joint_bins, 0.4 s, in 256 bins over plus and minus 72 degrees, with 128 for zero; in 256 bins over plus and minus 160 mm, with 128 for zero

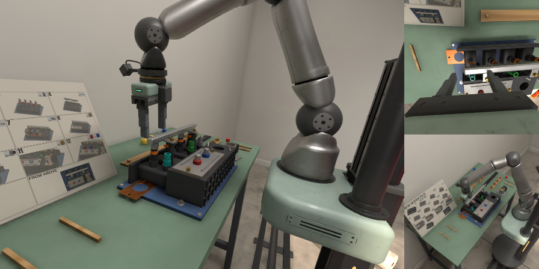R joints -7 23 30 107 -19 58 43, 444 223 176, -1 -11 -99, 5 -99 11, 70. Torso joints 544. Base. Camera 135 655 311, 35 -90 -26, -91 -39 12

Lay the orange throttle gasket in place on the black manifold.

122 145 137 113 112 139 80 161 128 128 128 128
